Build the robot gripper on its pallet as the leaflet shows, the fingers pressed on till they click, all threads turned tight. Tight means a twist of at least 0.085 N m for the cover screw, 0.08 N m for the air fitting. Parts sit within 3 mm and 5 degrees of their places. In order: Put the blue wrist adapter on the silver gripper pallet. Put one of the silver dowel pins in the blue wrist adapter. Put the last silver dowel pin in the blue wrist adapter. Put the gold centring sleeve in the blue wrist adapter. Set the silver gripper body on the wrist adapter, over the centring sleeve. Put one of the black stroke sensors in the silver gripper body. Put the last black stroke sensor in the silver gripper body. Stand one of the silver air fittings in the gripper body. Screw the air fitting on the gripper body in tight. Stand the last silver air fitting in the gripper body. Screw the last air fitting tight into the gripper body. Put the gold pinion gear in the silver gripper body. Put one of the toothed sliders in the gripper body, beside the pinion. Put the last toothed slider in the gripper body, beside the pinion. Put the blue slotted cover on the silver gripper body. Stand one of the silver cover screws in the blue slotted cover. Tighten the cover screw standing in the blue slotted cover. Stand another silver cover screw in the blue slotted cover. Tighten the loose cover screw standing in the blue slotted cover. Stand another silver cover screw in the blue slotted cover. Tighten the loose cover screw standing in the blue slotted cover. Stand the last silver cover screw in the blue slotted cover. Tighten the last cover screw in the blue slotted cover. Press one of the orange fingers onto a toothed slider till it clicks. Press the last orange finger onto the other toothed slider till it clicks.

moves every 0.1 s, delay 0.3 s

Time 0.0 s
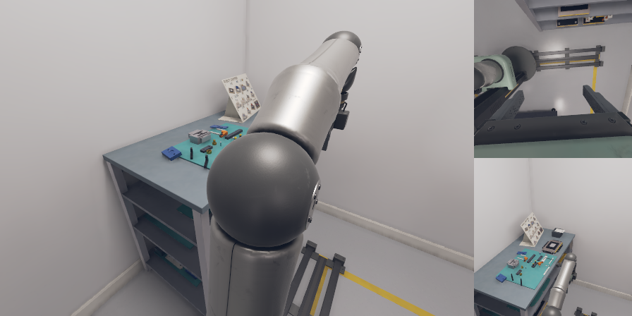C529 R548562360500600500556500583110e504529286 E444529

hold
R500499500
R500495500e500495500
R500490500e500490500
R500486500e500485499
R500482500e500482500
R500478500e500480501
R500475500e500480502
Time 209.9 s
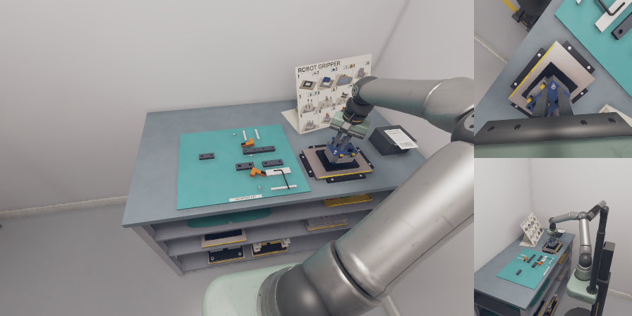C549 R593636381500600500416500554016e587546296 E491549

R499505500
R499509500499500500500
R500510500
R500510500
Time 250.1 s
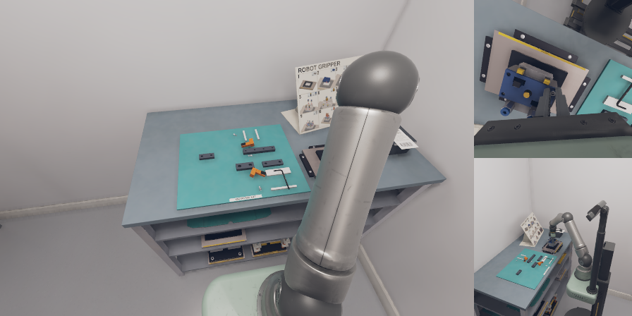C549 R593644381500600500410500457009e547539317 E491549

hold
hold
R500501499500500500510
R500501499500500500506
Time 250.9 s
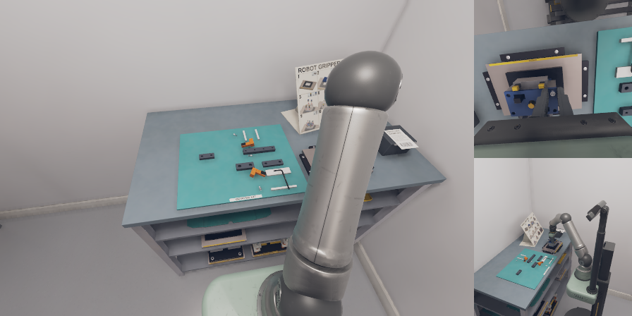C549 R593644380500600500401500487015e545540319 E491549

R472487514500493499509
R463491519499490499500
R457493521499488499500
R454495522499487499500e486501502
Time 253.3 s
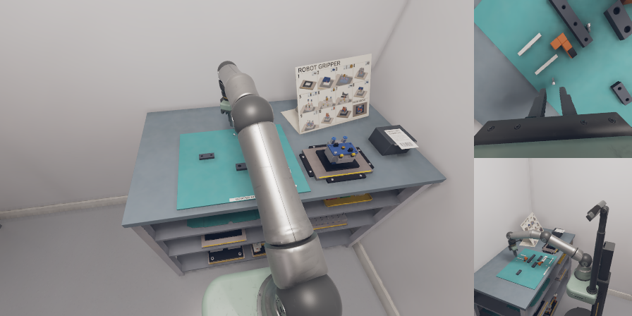C549 R494649428509599495458500409024e506575344 E491549

R500504500
hold
hold
R501506499
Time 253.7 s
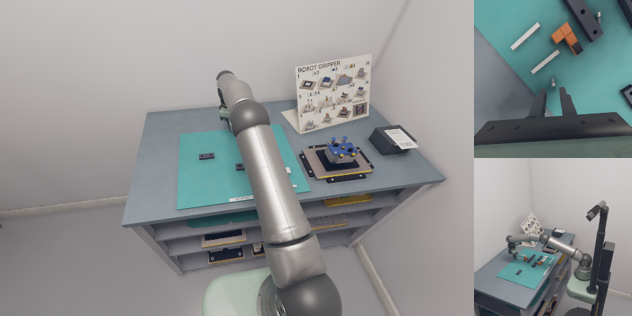C549 R493655429509599496459500409024e505577345 E491549

R501512499
R501514499
R501513499
R501510499500499500500
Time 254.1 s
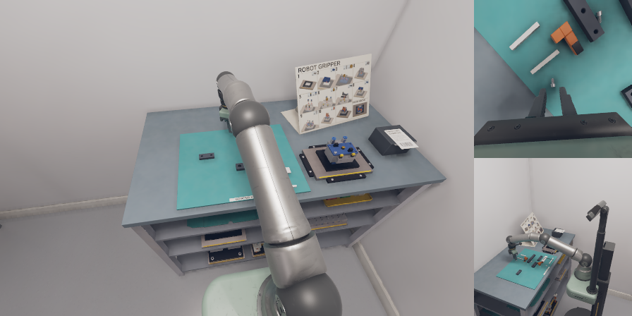C549 R493658429509599496459500409024e505577345 E491549

R500508500
hold
hold
R500500500500500500476
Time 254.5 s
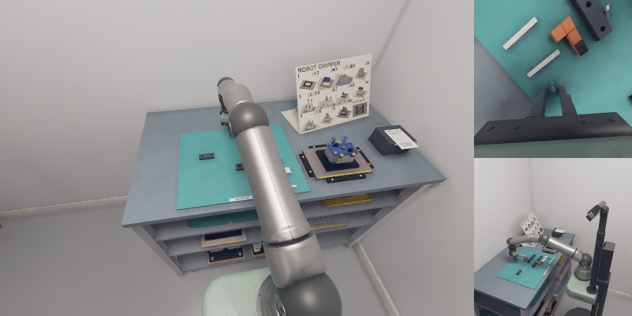C549 R494662428509599496460500409024e505579346 E491549

hold
hold
hold
R500500500
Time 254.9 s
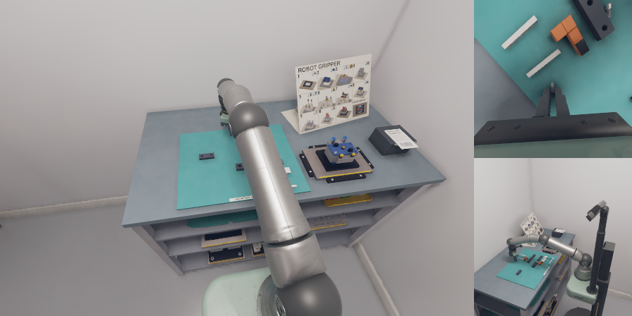C549 R494662428509599496460500409009e505579346 E491549

R500495500
R500489500
R500485500
R500485500
R500490500
hold
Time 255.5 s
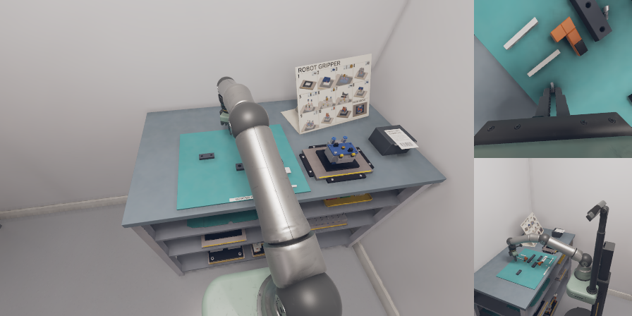C549 R494658428509599495460500409009e505577345 E491549

hold
R501487500501501502500
R502471500503501504500
R506460498505501506500
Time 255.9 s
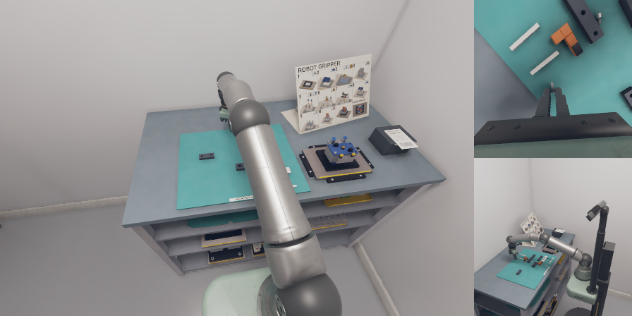C549 R494656428509599495460500409009e505576345 E491549

R509456497506502508500
R517453495507503510500e526457477
R525455493508502511500
R533461491508502512500
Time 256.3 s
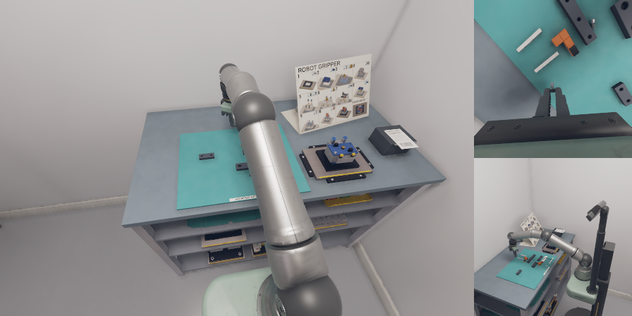C549 R495643428502600501458502409009e510563339 E491549

R537467489508503512500
R542474488508503512500
R546480486508502511500
R548486486507502511500
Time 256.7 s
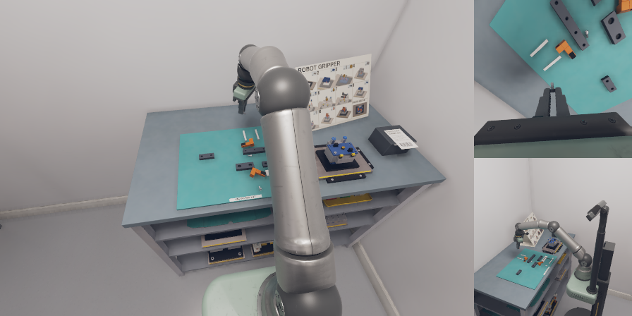C549 R507625424486598514454505411009e524546327 E491549

R549489486507502512500
R549492486507502512500
R549494486507502512500
R550497486507502512500
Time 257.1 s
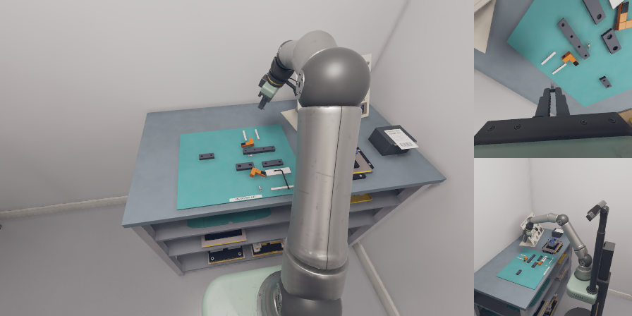C549 R531616418468591527449508414009e539537315 E491549

R550499486507502512500
R550500486507502512500
R550501486507501512500
R550503486507501512500
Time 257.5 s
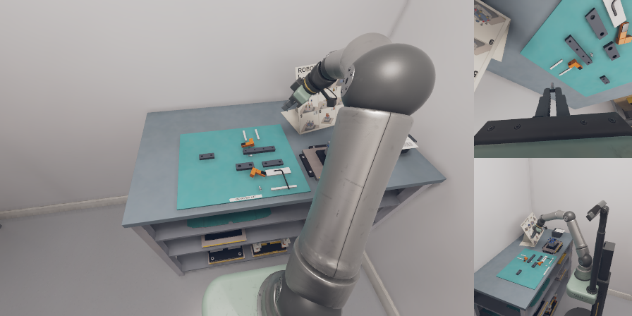C549 R550614412455581537445507417009e552535309 E491549

R550504486507502512500
R550505485507502512500
R550507486507501512500
R549510486506501513500
